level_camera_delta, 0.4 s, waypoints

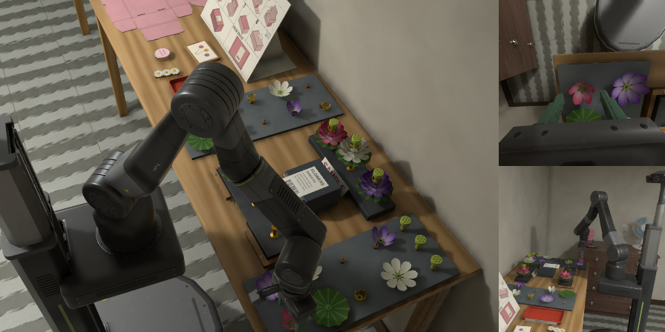R 99 1183 576, 0 100 0, -46 0 89, 63. Base. Camera 2060, 0 76 65, 100 0 0

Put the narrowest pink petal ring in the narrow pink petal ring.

R499521500 B500500500
